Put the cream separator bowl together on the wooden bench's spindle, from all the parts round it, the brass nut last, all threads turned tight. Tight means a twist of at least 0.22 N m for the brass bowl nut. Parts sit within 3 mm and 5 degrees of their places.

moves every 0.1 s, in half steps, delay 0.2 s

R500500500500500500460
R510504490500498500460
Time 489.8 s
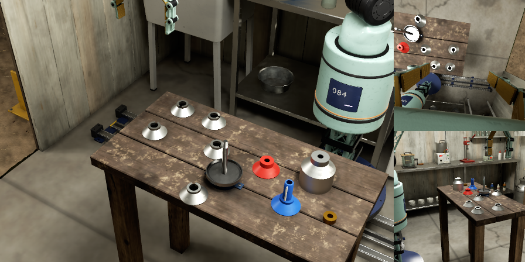C539 R457689611500600500416500554176e563565645

R526512475500494500460
R546522453500476500500
R567532433500454500460
R579538421500440500460
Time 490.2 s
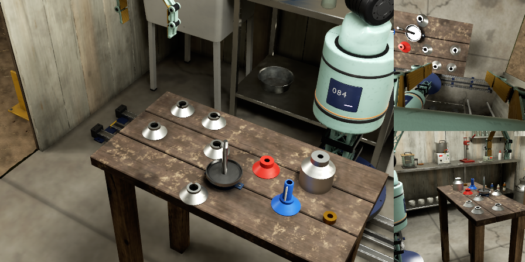C539 R463691606500600500412500547152e566564643

R585540418500434500460
R583540420500432498460
R583540420498432498460
R583540418498432498460
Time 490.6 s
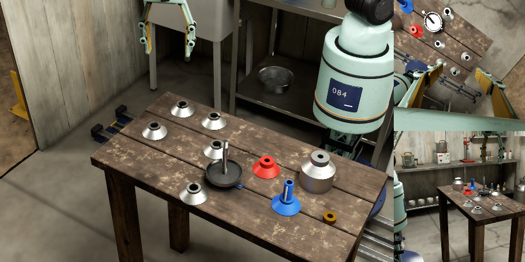C539 R480700588499600501400499501094e574561634

R585538418498432498468
R584540416497432496500
R583540418497432496500
R583540418497432496500
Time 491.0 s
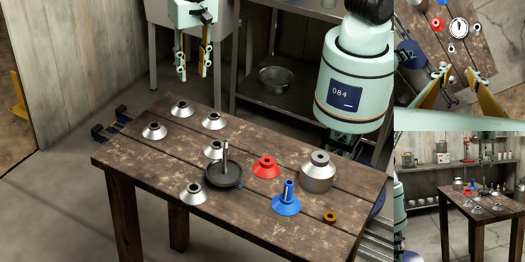C539 R498709570499600501413499451048e581560625

R583540418498432498500
R585542418498432498500
R585542418497432496500
R583540418497432496500
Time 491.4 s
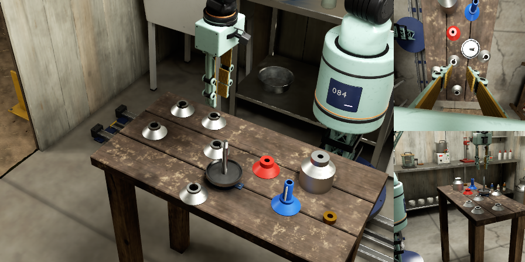C539 R517718552498600501449500414048e587562615

R583540418497432496500
R584540416497432496500
R582542416497432496500
R582542416498432498500
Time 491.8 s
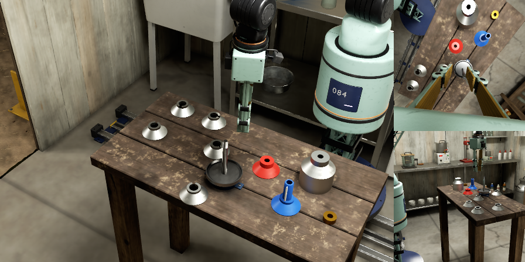C539 R535727534499600501499501400048e593565602

R583540418496434499500
R581540418495436497500
R578540423497438496500
R562542438497454496500
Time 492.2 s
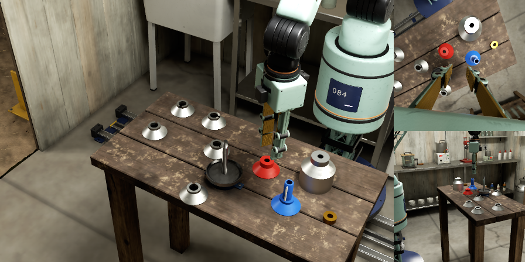C539 R553736516499600501548502412048e599570589

R539540458497476496500
R517530481495492497500
R504520491496498499500
hold
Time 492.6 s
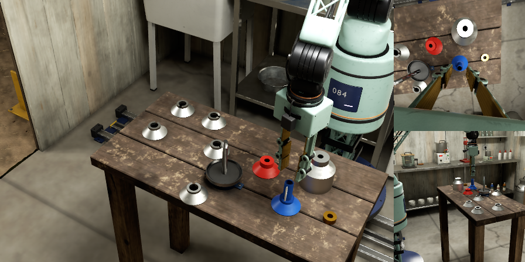C539 R562744506500600501567501426048e602576579

hold
R500500500
hold
R500502500
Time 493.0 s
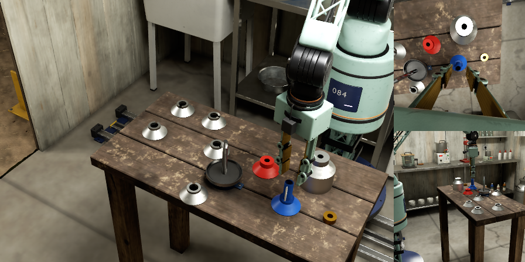C539 R562745506500600500567500426048e602576579

R496514503
R493534505
R492548503
R496548503
R500536500
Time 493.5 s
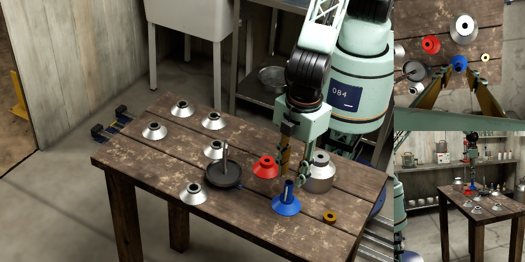C539 R562748507500600500567500426048e600578578

R500520500
R500506500
hold
hold
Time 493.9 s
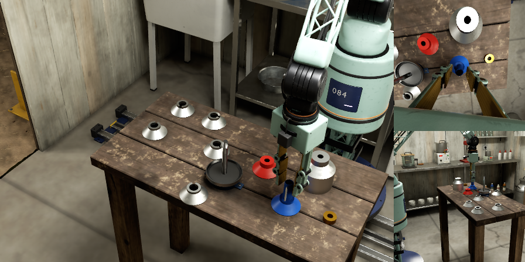C539 R561756507500600500567500426048e598582574

R500500500500500500469
hold
hold
hold
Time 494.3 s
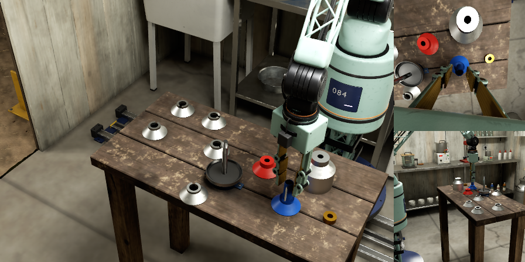C539 R561757507500600500567500426046e598582574

hold
hold
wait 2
R500476500500506500500
R500454500500516500500
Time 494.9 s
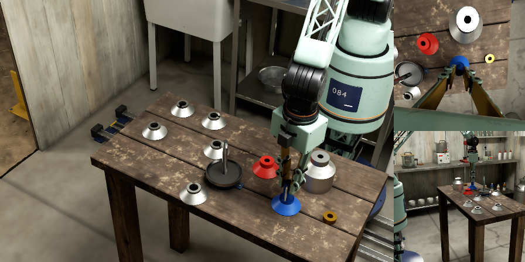C539 R561757507500600500567500426025e598582574

R498442502500540500500
R494448503500566500500
R493448505500580498500
R491448508502582498500
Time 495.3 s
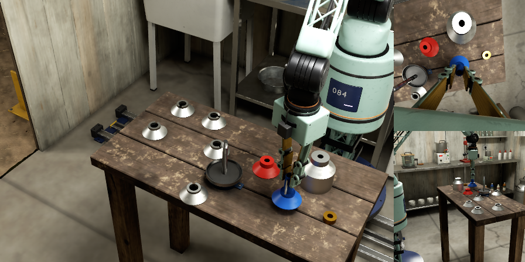C539 R561747507499600499549500413025e600576580

R485452509502582500500
R481452509502582500500
R478454512500582500500
R474456515500582500500
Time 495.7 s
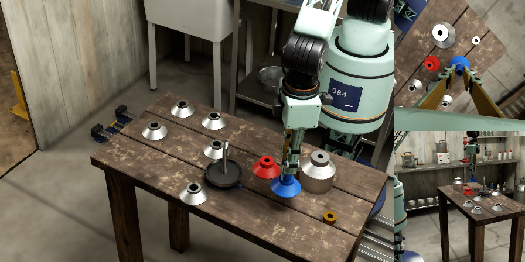C539 R559736509500600500488500401025e601571586

R471460518502582500500
R467464518502584500500
R465468521502584500500
R463470523500582500500
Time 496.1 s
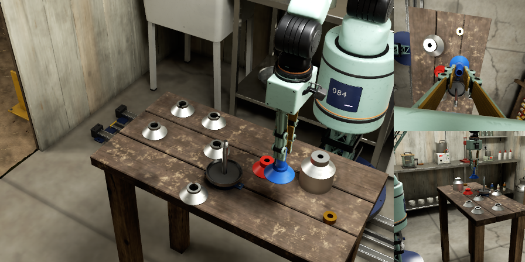C539 R553727512500600500432500427025e600568592

R462474523500582502500
R460476524502582502500
R460480524502582500500
R458480526502584500500
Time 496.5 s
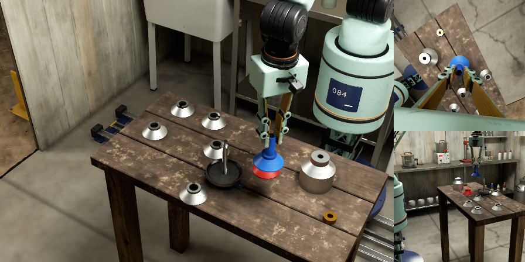C539 R546721517500600499403500474025e599566596

R458480526500582502500
R458482526500582502500
R458482526500584502500
R456482524502584500500
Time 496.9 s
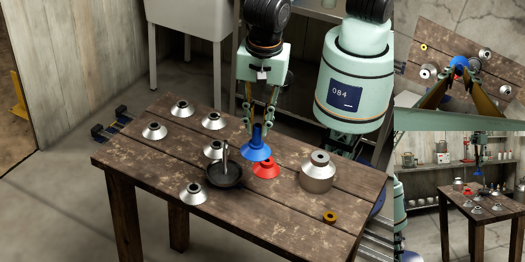C539 R536717522500600500407501536025e595565600

R458482524502582500500
R456484524502582502500
R458488526500580502500
R460496524500574502500
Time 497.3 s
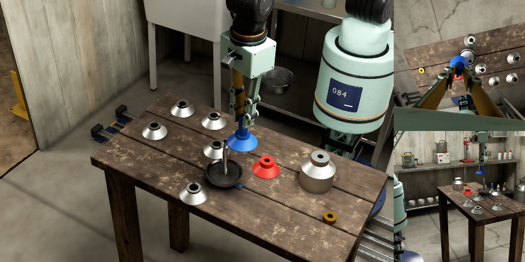C539 R526712528501600500453500588025e591565604

R469512520500554500500
R478524512500534500500
R487522506500516502500
R496514503
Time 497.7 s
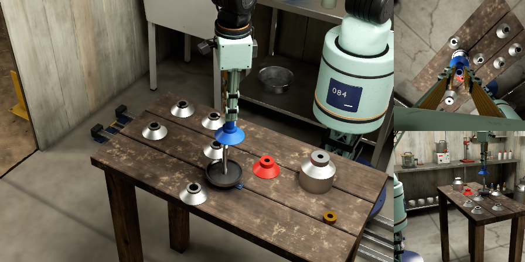C539 R519712533501600500496500600025e587566606

hold
hold
hold
R500510500
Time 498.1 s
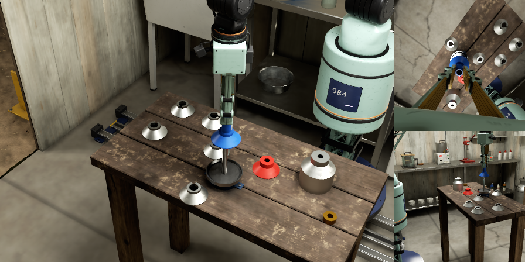C539 R517716534500600500503500600025e586567605

R500520500
R500532500
R500538502
R500558500
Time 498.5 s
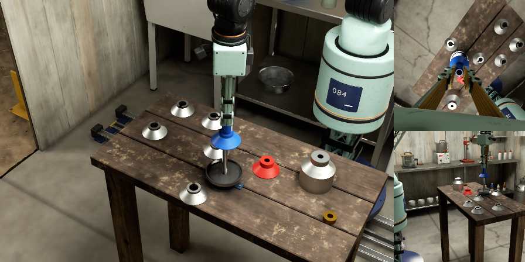C539 R517719534500600500503500600025e585568604

R500576500
R500588500
R500584500
R500572502
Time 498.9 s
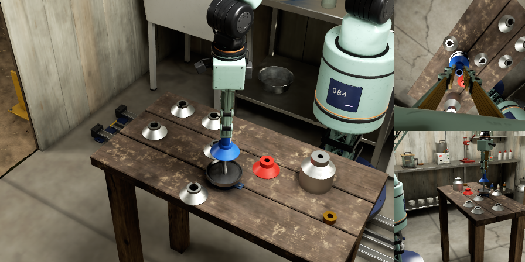C539 R517730534500600500503500600025e581572600

R500560502
R500538502
R500518500
hold
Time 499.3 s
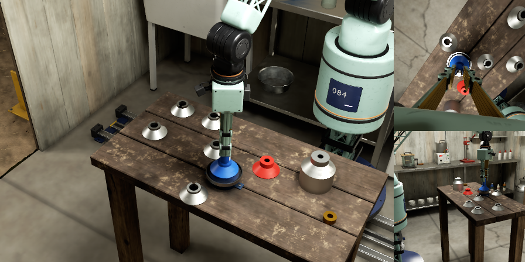C539 R517748534500600500503500600025e575580594

hold
hold
hold
R500500500500500500513
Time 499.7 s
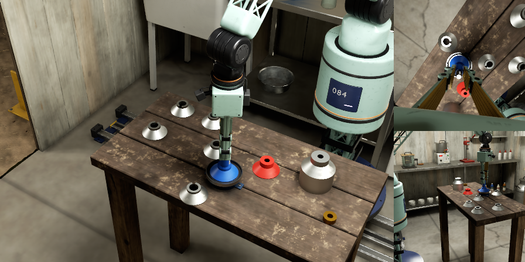C539 R517749534500600500503500600025e574580593

hold
hold
hold
R500496500500498500521
R500478500500494500500
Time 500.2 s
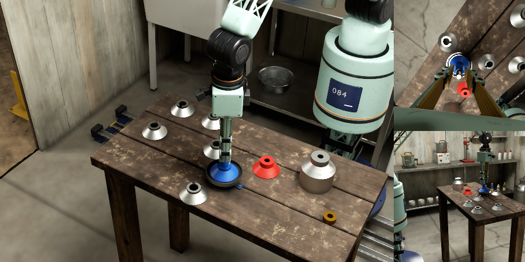C539 R517749534500600500503500600039e574580593

R498458498500486500500
R488454492500466500500
R475466484500446500500
R463496476502432500500
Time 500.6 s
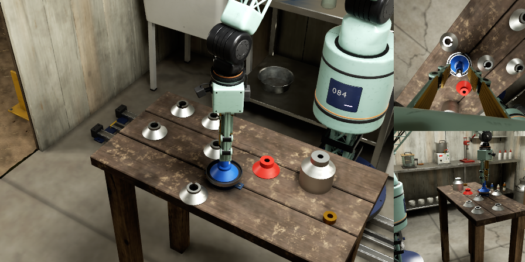C539 R517744534500600500498500600060e576578595

R456524469502426500500
R454544468500424500500
R456546469498422500500
R456544471498422502500
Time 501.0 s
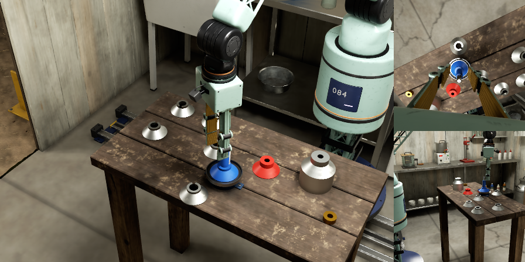C539 R509744528501600501446500584060e570585591

R456548469498424502500
R459548473498426502500
R463548476496430503500
R472544483496446503500
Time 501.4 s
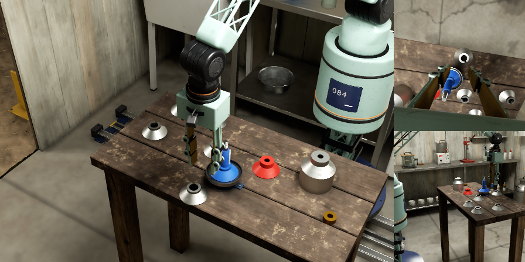C539 R499753522501600501408500540060e562596584

R482536491498466502500
R493524497498484502500
R498514498
R500506500498500502500
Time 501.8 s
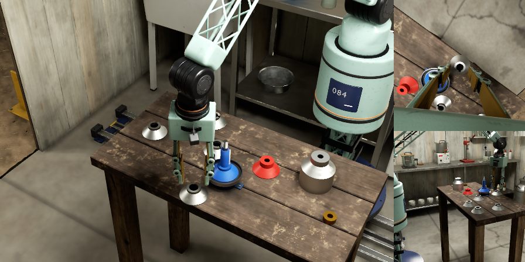C539 R494761518501600501400501507060e559602582

hold
hold
hold
R500518498
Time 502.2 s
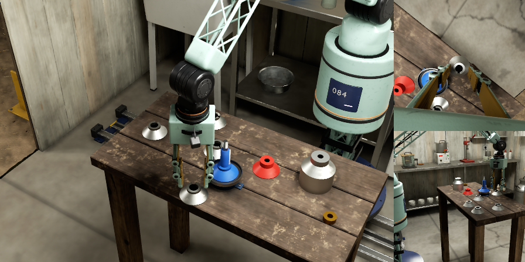C539 R494763518500600500400500504060e558602581

R502534498
R502532498
R500516500
hold
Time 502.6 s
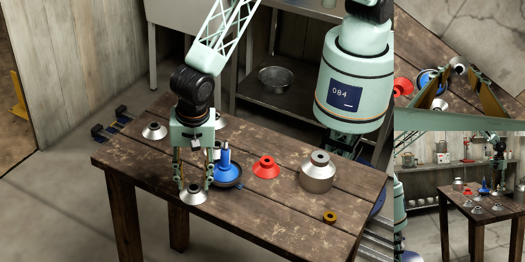C539 R494767518500600500400500504060e557604580

hold
hold
R500500500500500500473
hold
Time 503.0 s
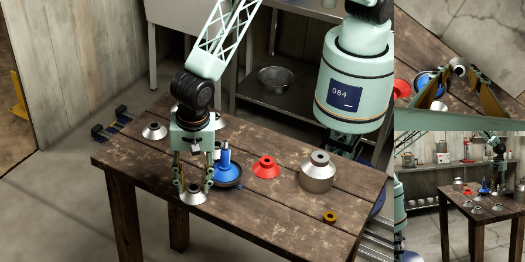C539 R494769518500600500400500504060e557606579

hold
hold
hold
hold
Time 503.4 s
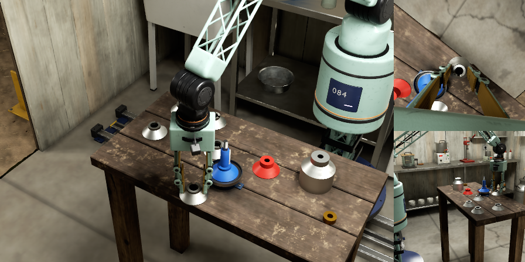C539 R494769518500600500400500504045e557605580

hold
hold
R500482500500502500500
R500456500500508500500
R502418502500530500500
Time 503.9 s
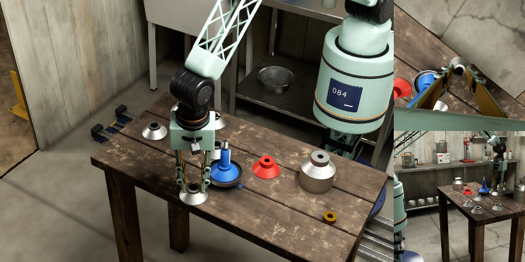C539 R494768518500600500400500504041e557605580

R500394500500554500500
R507382503500566498500
R514384510502568498500
R533394523502570498500
